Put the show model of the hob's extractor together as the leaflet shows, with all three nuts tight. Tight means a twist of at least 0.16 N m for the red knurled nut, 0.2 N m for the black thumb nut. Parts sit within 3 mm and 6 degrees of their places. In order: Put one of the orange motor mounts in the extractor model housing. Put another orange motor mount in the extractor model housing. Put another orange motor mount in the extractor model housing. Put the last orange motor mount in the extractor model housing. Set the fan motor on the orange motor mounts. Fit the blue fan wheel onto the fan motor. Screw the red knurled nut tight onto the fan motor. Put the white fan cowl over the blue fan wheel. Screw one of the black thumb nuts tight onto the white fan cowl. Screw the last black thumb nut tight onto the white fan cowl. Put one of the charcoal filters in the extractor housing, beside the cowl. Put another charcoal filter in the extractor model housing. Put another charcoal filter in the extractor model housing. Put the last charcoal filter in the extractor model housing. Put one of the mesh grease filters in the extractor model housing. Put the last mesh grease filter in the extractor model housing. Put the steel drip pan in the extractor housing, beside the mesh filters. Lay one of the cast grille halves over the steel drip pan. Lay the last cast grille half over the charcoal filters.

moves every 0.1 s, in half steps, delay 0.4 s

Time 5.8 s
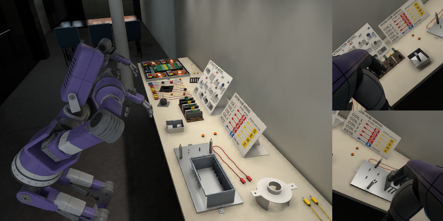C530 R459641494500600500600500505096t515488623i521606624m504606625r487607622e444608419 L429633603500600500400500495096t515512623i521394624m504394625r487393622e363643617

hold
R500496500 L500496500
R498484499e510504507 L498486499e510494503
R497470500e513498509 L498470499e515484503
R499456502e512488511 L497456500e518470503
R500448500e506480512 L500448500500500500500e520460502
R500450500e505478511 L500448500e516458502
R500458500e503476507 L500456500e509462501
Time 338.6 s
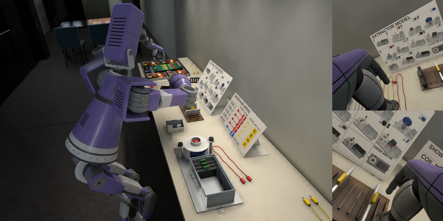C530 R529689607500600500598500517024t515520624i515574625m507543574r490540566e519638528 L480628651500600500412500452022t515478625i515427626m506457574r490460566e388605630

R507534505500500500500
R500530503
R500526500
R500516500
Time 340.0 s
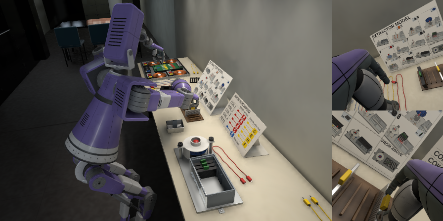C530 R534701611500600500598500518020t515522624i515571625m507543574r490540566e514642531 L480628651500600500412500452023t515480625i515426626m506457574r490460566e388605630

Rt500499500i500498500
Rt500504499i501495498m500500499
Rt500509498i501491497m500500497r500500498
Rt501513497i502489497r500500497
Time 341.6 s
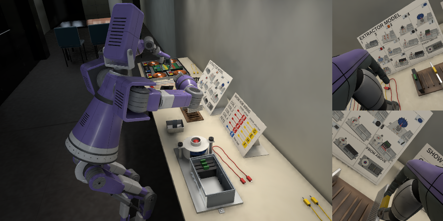C530 R539686600500600500597500526011t515527624i516563626m507544566r490542558e528636518 L492645652500600499408499461024t515480625i515426626m506457574r490460566e397609632

R539428425499484502500e529464415 L566588507501512498500
R539428425500484500500e521464415 L560586508501512498500
R537428423500484500500e514464414 L551586507501512498500
R538430422499486502500 L537574507503510500500
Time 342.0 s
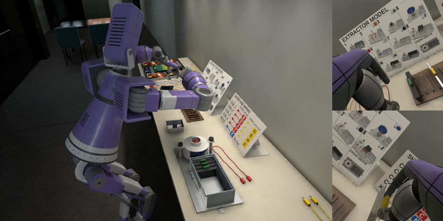C530 R546672585500600500593500536012t515527624i516563626m507545563r490543556e537629501 L506663654500600499405500470024t515480625i515426626m506457574r490460566e409615633

R537434423499486502500 L519554504503506500500
R538434422500484500500 L506534502501504498500
R540436420500484500500
R541436419499486502500t502511497
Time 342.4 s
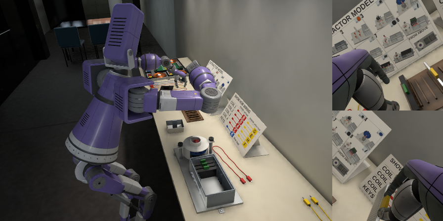C530 R554657569501600500588499547012t515527624i516563626m507545563r490543556e542622483 L518681656500600499402500479024t515480625i515426626m506457574r490460566e424624630

R541436419499486502500
R540440420500486500500
R541438421500486500500e483474441 L500500500
R540442420500484500500
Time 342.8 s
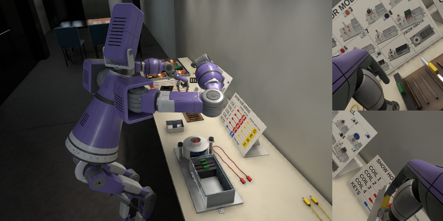C530 R562644553500600500583500556012t515527624i516563626m507545563r490543556e542617466 L520689656500600500402500482024t515480625i515426626m506457574r490460566e428628628

R537454423500484500500
R531476439500486500500
R519508467499490502500
R507522490497494500500
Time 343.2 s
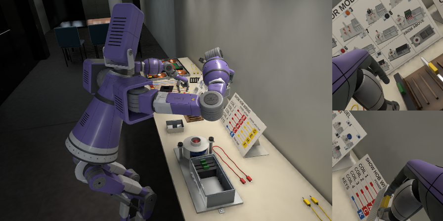C530 R570631537500600500577500564012t516527624i516563626m507545563r490543556e539612453 L520689656500600500402501482024t515480625i515426626m506457574r490460566e428628628

R501516498
hold
hold
hold
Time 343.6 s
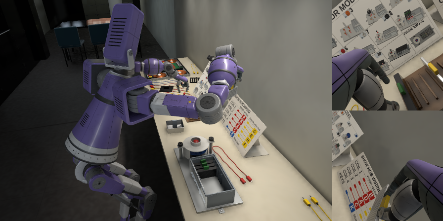C530 R576626524500600500570500571012t516527624i516563626m507545563r490543556e535611445 L520689656501600500402501482024t515480625i515426626m506457574r490460566e427628628

L512510496
L522520493499500502500
L527530490
L526534491
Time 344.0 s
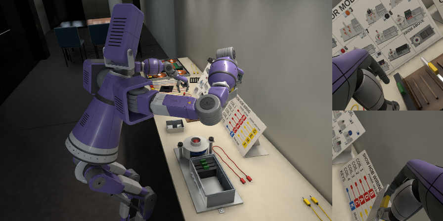C530 R576628524500600499569500572012t516527624i516563626m507545563r490543556e535612444 L520689656500600500402500482024t515480625i515426626m506457574r490460566e427628628

L516536494
L507536497
L502532501
L500528500
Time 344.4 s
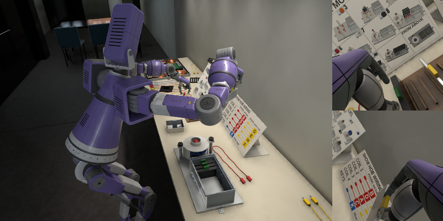C530 R576628524500600499569501572012t516527624i516563626m507545563r490543556e535612444 L524693654500600499402500482024t515480625i515426626m506457574r490460566e432630627

hold
L500506500
hold
hold
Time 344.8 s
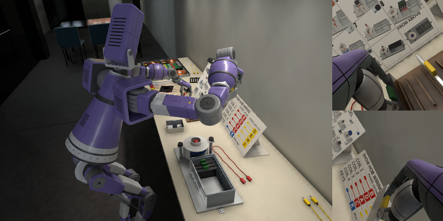C530 R576628524500600499569501572012t516527624i516563626m507545563r490543556e535612444 L526700654500600499402500482024t515480625i515426626m506457574r490460566e436634624

Lt500496500i499504500
Lt500493500i499506500
Li500507500
Lt500494500i500508500
Lt500500499i501508499
Li501509499
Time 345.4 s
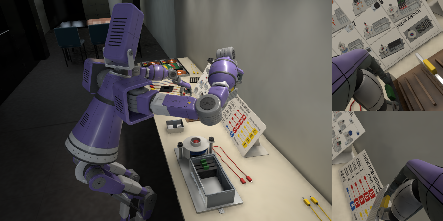C530 R576628524500600499569501572012t516527624i516563626m507545563r490543556e535612444 L526701654500600500402500482023t515479625i515427626m506457574r490460566e436635624

Li501508499
Lt500499500i500502500
Lt500493499i500503499m500500499
Lt501488498i501507498m500500497r500500497
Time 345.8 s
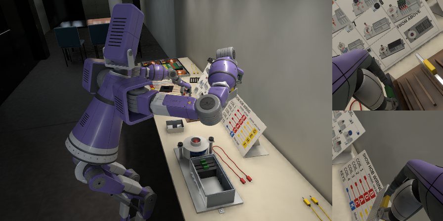C530 R576628524500600499569501572012t516527624i516563626m507545563r490543556e535612444 L526701654500600500402500482015t515475625i515434626m506457574r490460566e436635624

L500498500t501486497i501510497
L498482499m500500497r500500497
L499460494500498500500t501487497i502511496m500500497r500500497e488472514
L493440475500492500500m500500497
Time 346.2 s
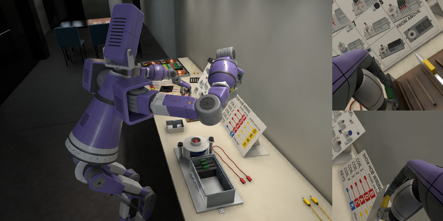C530 R576628524500600499569501572012t516527624i516563626m507545563r490543556e535612444 L526701654500600500402500482014t515476624i515438626m506457574r490460565e436635624

L484430450500488500500m500500497r500500497
L476432427500484500500
L474434415499482502500m500500497r500499497
L473440407499482502500
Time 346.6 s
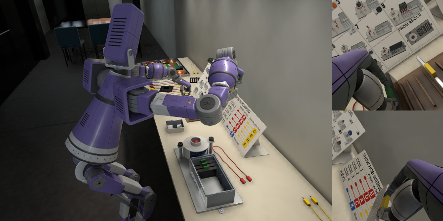C530 R576627524500600499569501572012t516527624i516563626m507545563r490543556e535612444 L526696653500600500402500481012t515474624i515438625m506456570r490460561e435633625

L471442406499482502500m500500497r500499498
L471446406500482500500e484474506
L471448406499482502500m500499498r500499499e492472504
L472450404499482502500
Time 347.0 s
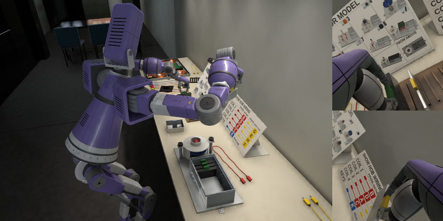C530 R576628524500600499569501572012t516527624i516563626m507545563r490543556e535612444 L521683638500600500405500470012t515474624i516438625m506456566r490459558e425624630

L472452401499482502500
L470452400499482502500
L472456401499482502500
L471464403499482502500e544478490
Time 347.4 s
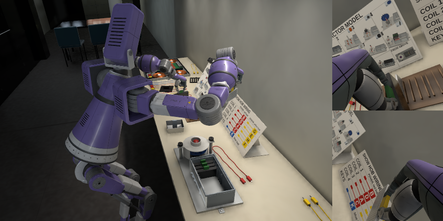C530 R576628524500600499569501572012t516527624i516563626m507545563r490543556e535612444 L515672619500600500409500458013t515474624i516438625m506456564r490458556e420618631

L476478417499484502500
L483502444499486502500
L494520471499490502500
L499522492
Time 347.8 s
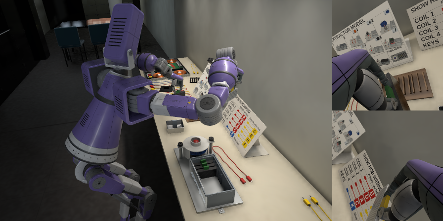C530 R576627524500600499569501572012t516527624i516563626m507545563r490543556e535612444 L509663599500600500416500446013t515474624i516438625m506455563r490458556e424615631

hold
hold
hold
B499499496
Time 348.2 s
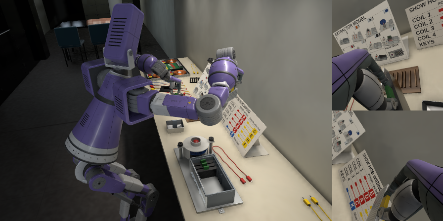C530 R576628524500600499569501572012t516527624i516563626m507545563r490543556e535612444 L506664589500600500421500439013t515474624i516438625m506455563r490458556e432614629

B496495486
B491491470
B486486454
R499498494503500500500 B481482440
B478479431
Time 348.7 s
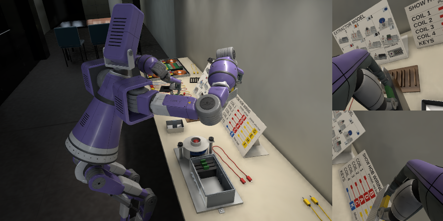C530 R576628524500600499570501572012t516527624i516563626m507545563r490543556e535612444 L506664589500600499421499439013t515474624i516438625m506455563r490458556e432615628

B477478426
R498500499 B477478425
B477478427
B479480432
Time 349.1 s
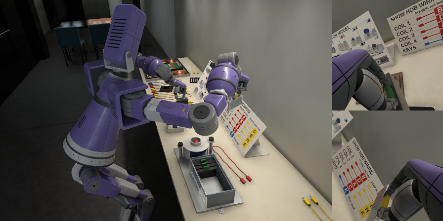C530 R577628499500600499577500563012t516527624i516563626m507545563r490543556e526612424 L514664572500600499414499449013t515474624i516438625m506455563r490458556e445615619

B483483442
B487487456
B491491471
B496496487
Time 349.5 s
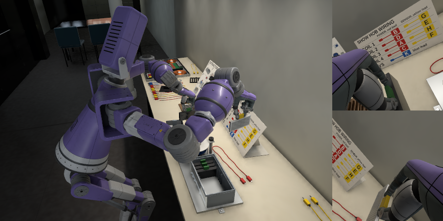C530 R569628454500600500589500546012t516527624i516563626m507545563r490543556e504612391 L523664538499600499405499468013t515474624i516438625m506455563r490458556e466615599

hold
hold
hold
hold
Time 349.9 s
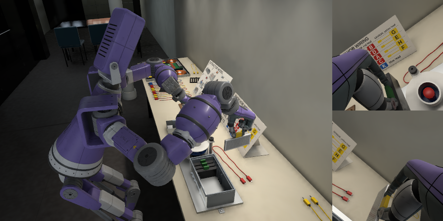C530 R559628426500600500594500534012t516527624i516563626m507545563r490543556e486612372 L525664516499600500402499481013t515474624i516438625m506455563r490458556e477615584

hold
L504502481
L510504458t502487497i501510497m500500499r500499500
L515508427
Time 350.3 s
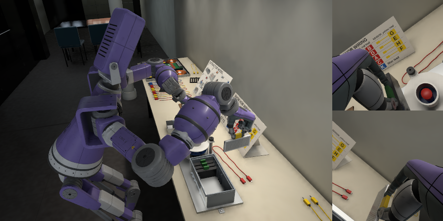C530 R559628426500600500594500533012t516527624i516563626m507545563r490543556e486612372 L526664515499600499402499481013t515474624i516438625m506455563r490458556e477615583

L519510408e558506421
L521512395e561504404
L522510393e554506396
L523510391e545508395
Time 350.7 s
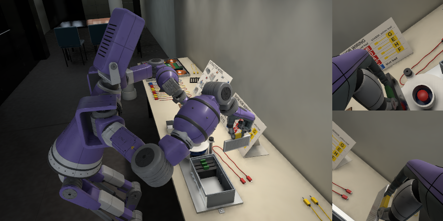C530 R559627425500600500594500533012t516527624i516563626m507545563r490543556e486612372 L526665511499600499402499481013t515474624i515438625m506455563r490457556e480615580

L522512390e538508392
L521514387e530510389
L522514390500498497500e520510392
L520520399e513510396
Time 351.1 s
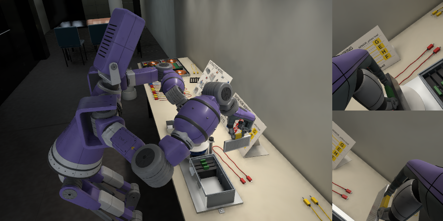C530 R559627425500600500594500533012t516527624i516563626m507545563r490543556e486612372 L530667491499600500402499481012t516474624i515438625m506455562r490457556e492617561

L519528415
L513534448
L506534475e496532475
L501524496e497526498
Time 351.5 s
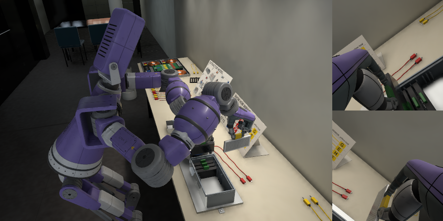C530 R559627425500600500594500533012t516527624i516563626m507545563r490543556e486612372 L535670469499600500402499481012t516474624i515438625m506455562r490457556e498619539

hold
hold
hold
L506506502500502500500
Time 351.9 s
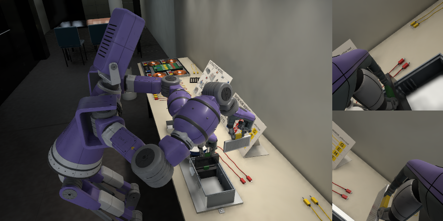C530 R559627425500600500594500533012t516527624i516563626m507545563r490543556e486612372 L537676456500600500402500480012t516474624i515438625m506455562r490457556e498623526

L510516503500504500500
L509528501e496526499
L502534501e492542497
L500532500
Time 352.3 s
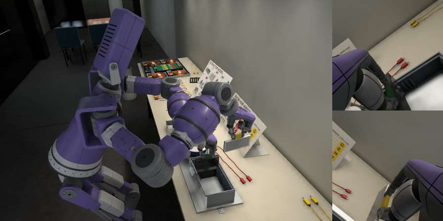C530 R559627425500600500594500533012t516527624i516563626m507545563r490543556e486612372 L537677456500600500402500481012t516474624i515438625m506455562r490457556e498624526

L500526500
L500518500
L498516499t500488497i502511497
L500510500
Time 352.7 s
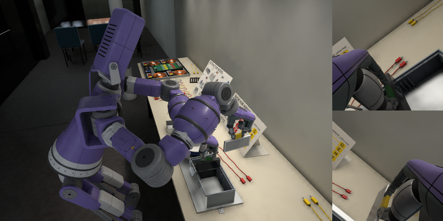C530 R559627425500600500594500533012t516527624i516563626m507545563r490543556e486612372 L539682457500600500402500482012t516474624i515438625m506455562r490457556e497629526

hold
hold
hold
hold
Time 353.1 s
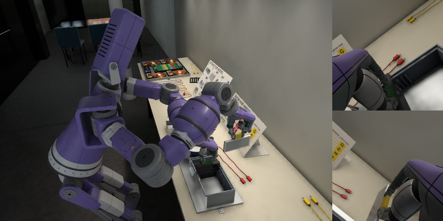C530 R559628425500600500594500533012t516527624i516563626m507545563r490543556e486612372 L539686457500600500402500482012t516474624i515438625m506455562r490457556e497632526

hold
hold
L500498503
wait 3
L498516499e495520497
L498534499e489538495
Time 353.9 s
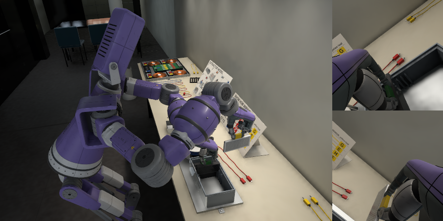C530 R559628425500600500594500533012t516527624i516563626m507545563r490543556e486612372 L539687457500600500402500482012t515473624i516437626m506455562r490457556e497633526

L498546499e487542494
Rt500511497i501488496 L500544497e487540494
L498540499e487538494
L498532499500500500500e487532494
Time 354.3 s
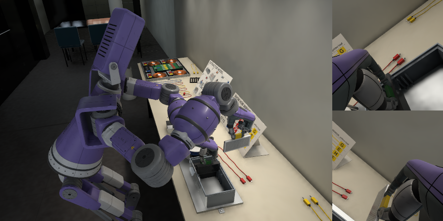C530 R559628425500600500594500533012t516527624i516563626m507545563r490543556e486612372 L539689457500600500402500482012t515473624i516437626m506455562r490457556e495636526

L500524500
L498516499
L500508500
hold
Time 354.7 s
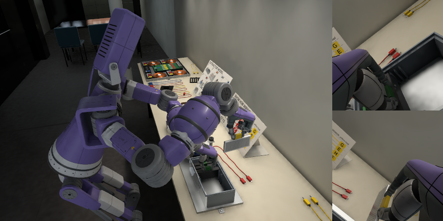C530 R559628425500600500594500533012t516527624i515563625m507545563r490543556e486612372 L538697457500600500402500482012t515473624i516437626m506455562r490457556e493644525

hold
L500502500t500494499i501506499
Lt500499500i500500501
Lt500501500i500499500
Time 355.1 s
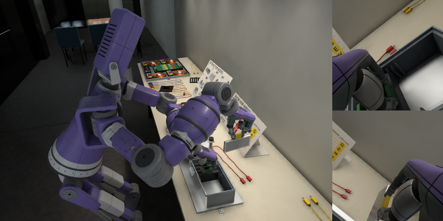C530 R559628425500600500594500533012t515527624i515563625m507545563r490543556e486612372 L538700457500600500402500482012t515473624i516437626m506455562r490457556e492645525

Lt500501500i500498500
Lt500502499i500498499
Lt500503500i500497500
Lt500507500i500489500m500501504r500502504
Lt500505501i500487500m500501506r500501505
Lt500502500i499488499m500500507r500501505
Li499492499m500500506r500501505
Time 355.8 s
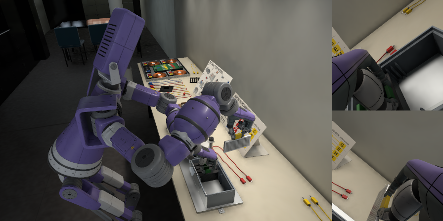C530 R559628425500600500594500533012t515527624i515563625m507545563r490543556e486612372 L539700457500600500402500482015t515476624i516436626m506455562r490457556e492645525

L500490500t500499500i500499500m500500505r500501504
L499470502i500504501m500500504r500501503
L499454519r500501502
L498446548500502500500
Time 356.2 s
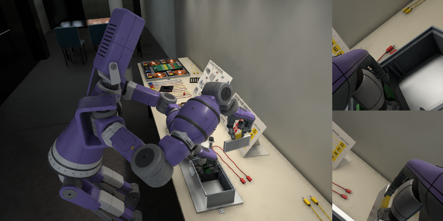C530 R559628425500600500594500533012t515527624i515563625m507545563r490543556e486612372 L538700457500600500402500482026t515481625i515424625m506456568r490458561e492645525

L496448578e506474581
L494450594502504501500i500501500e500472596
L495452600e493472600
L494454601502504501500e485476600
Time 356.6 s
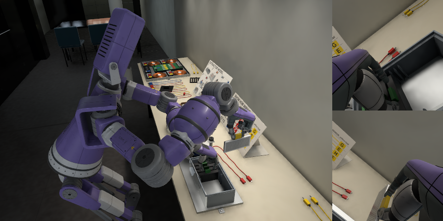C530 R559628425500600500594500533012t515527624i515563625m507545563r490543556e486612372 L538695458500600500402500482025t515480625i515425625m506456574r490460565e493643527

L493456600502504501500e477474601
L493456603500504500500e471472597
L494454601
L495456604500504503500
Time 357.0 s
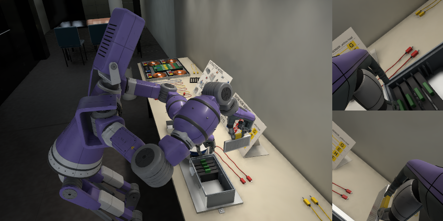C530 R559628425500600500594500533012t515527624i515563625m507545563r490543556e486612372 L537685475500600500401500484025t515480625i515426626m506456574r490460566e493638545

L494456601
L494458606502504501500e444468585
L493460603500504500500e439466579
L493460603
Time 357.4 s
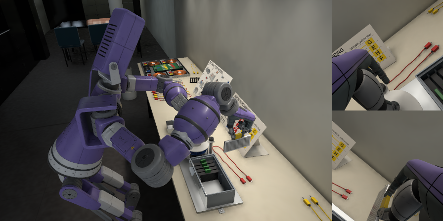C530 R559628425500600500594500533012t515527624i515563625m507545563r490543556e486612372 L536675499501600500401501487025t515480625i515426626m506456574r490460566e485632570

L492460605500502500500
L493462603500504500500
L495462604
L494464606502504501500
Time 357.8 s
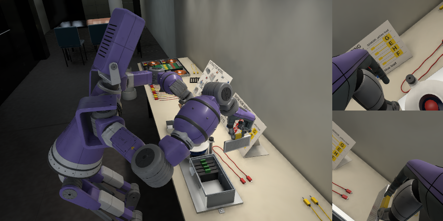C530 R559628425500600500594500533012t515527624i515563625m507545563r490543556e486612372 L535667517500600500401500490025t515480625i515426626m506456574r490460566e476627583

L494466606e431472539
L494466606500502500500
L494466606499504502500
L494466606
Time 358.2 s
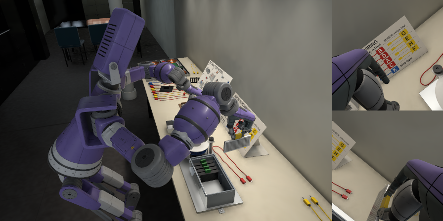C530 R559628425500600500594500533012t515527624i515563625m507545563r490543556e486612372 L533659539500600500400500492025t515480625i515426626m506456574r490460566e461622595

L494470601500502500500
L493480596501502498500
L494498574500504500500
L497518542
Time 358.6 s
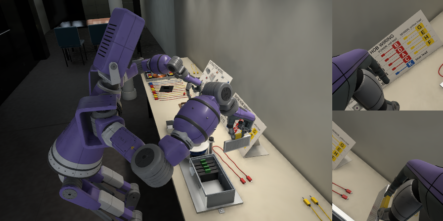C530 R559628425500600500594500533012t515527624i515563625m507545563r490543556e486612372 L532652560500600500400500494025t515480625i515426626m506456574r490460566e447618603

L500526517
hold
hold
hold
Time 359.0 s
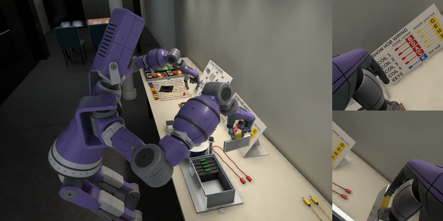C530 R559627425500600500594500533012t515527624i515563625m507545563r490543556e486612372 L531648580500600500400500497025t515480625i515426626m506456574r490460566e438616605

B500501500
B498504501
B495509501
B491516501
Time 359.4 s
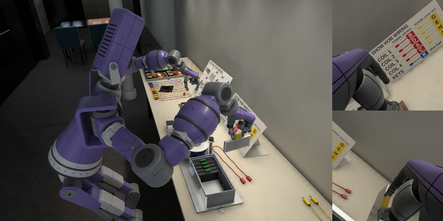C530 R559628425500600500594500533012t515527624i515563625m507545563r490543556e486612372 L531651581500600500400500497025t515480625i515426626m506456574r490460566e437617606

B488523501
B484529502
B482533503
B481535503
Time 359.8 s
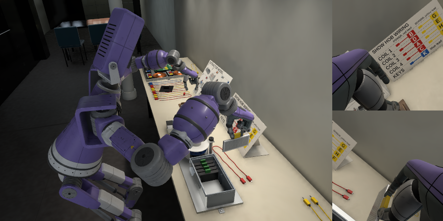C530 R558628427500600500594500533012t515527624i515563625m507545563r490543556e485612373 L529651583499600500400499497025t515480625i515426626m506456574r490460566e436617607

B480537502
B480536502
B481535502
B483532503
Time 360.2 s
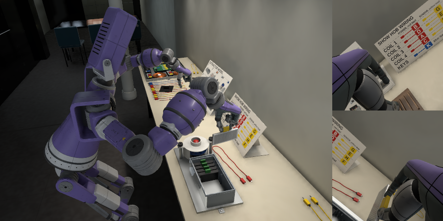C530 R549628439500600500594500534012t515527624i515563625m507545563r490543556e478612383 L520651595500600500400500496025t515480625i515426626m506456574r490460566e427617617

B485527502
B488521502
B492515501
B496508501
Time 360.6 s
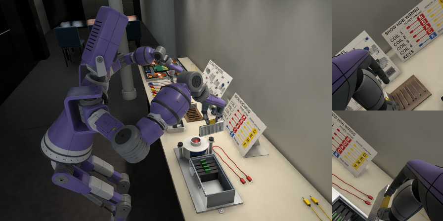C530 R539627453500600500594500534012t515527624i515563625m507545563r490543556e467612397 L508651608500600500400500496025t515480625i515426626m506456574r490460566e416617630

hold
hold
hold
hold
